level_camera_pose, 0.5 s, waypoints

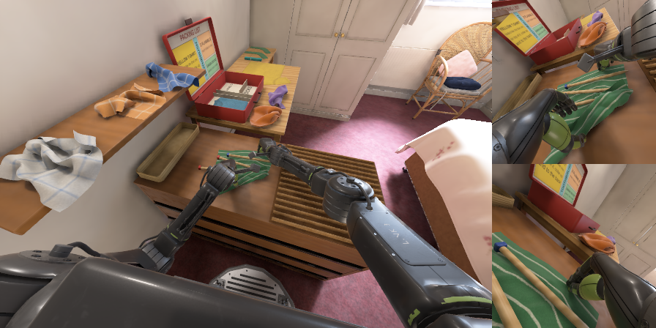R 73 609 589, -17 93 34, -8 -35 93, 0, tips 13 44 125, 21 50 125, 4 50 126, -13 47 121, -28 49 109. L -45 560 394, 16 98 11, 19 8 -98, 48, tips 15 -15 124, 21 -78 125, 4 -78 125, -12 -79 122, -27 -81 109. Base. Head 12 50. Camera 1316, 0 77 64, 100 0 0
R518652397483593534492465593000t500500500i500500500m500500500r500500500l500500500 L489640349516598511519508402048t500500500i500500500m500500500r500500500l500500500 B500500500 E500500

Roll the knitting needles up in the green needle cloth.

R518653397483593533493465594000t503513496i499491497m501496498 L493646350516598510519507402046i500501500m500501500l500499500 E499500
